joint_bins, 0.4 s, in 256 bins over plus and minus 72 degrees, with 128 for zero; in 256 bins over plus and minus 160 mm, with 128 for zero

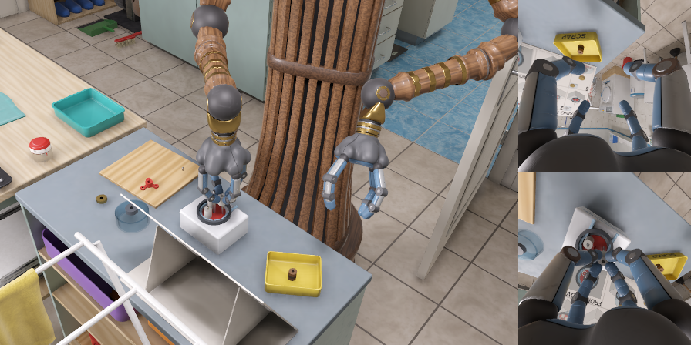R joints 20 20 -48 82 15 -96 -24, 639 -94 143, 0 0 -100, 63 78 0, 15, tips 0 -20 179, 16 0 179, 0 15 178, -19 -1 179. L joints 75 50 -128 111 -1 -58 32, 620 223 190, 65 -3 -76, -59 62 -52, 99, tips 0 59 179, 60 0 179, 0 -60 179, -59 0 178. Torso joints 656. Camera 1584 241 1069, -74 -19 -64, -29 95 5

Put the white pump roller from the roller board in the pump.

128 128 128 126 128 130 128 0 128 128 128 128 128 128 128 128 128 128 128 128 128 128 128 128 128 128 128 130 128 128 128 128 128 128 128 128 128 128 128 128 128
